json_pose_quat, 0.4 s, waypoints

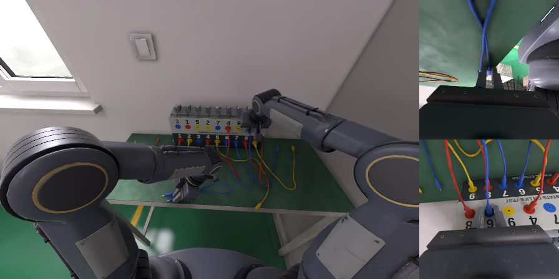R 580 -144 943, 51 1 -86, -1 100 0, 22. L 303 148 817, -15 55 -82, -96 -27 0, 11. Base. Camera 56 5 1334, 75 5 -66, 6 -100 0
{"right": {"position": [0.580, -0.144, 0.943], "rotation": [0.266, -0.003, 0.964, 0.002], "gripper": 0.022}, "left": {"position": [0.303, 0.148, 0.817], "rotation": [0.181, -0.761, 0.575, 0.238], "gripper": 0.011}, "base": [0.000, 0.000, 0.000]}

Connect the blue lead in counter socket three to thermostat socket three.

{"right": {"position": [0.562, -0.144, 0.965], "rotation": [0.267, -0.028, 0.963, 0.008]}, "left": {"position": [0.305, 0.143, 0.843], "rotation": [0.185, -0.749, 0.590, 0.236], "gripper": 0.000}}
